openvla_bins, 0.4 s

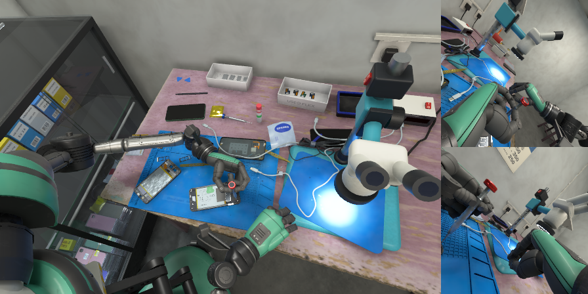R 158 183 625, 61 6 79, 46 -84 -29, 0, tips 13 40 123, 21 48 125, 4 50 125, -12 51 122, -28 53 109. L 37 127 628, 12 90 -41, -99 16 6, 0, tips 19 -38 106, 19 -54 107, 7 -45 63, -10 -43 56, -22 -41 51. Camera 694, -15 -52 -84

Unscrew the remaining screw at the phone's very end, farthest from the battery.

128 128 128 128 128 128 1 128 128 128 128 128 128 128 128 128 128 128 128 128 128 128 125 128 128 137 157 177 0 128 128 128 128 128 128 128 128 128 128 128 128 128 128 128
